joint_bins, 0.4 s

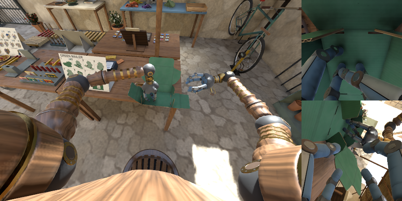R joints 57 61 -83 68 136 -88 -71, 696 -248 938, -16 95 -26, 36 30 88, 74, tips 0 -47 179, 47 0 179, 0 47 179, -47 0 179. L joints 35 70 -95 103 72 -86 -67, 627 54 830, -2 -6 -100, 72 69 -5, 0, tips 0 -28 161, 35 -5 187, -1 -36 191, -32 -4 189. Torso joints 308. Base. Camera 106 5 1541, 56 6 -83, 10 -99 0

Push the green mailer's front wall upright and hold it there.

122 126 133 114 136 120 127 97 128 128 128 128 128 128 128 128 128 128 128 128 128 128 128 128 128 128 128 0 128 130 129 126 128 129 128 127 128 129 129 128 128 128 128 128
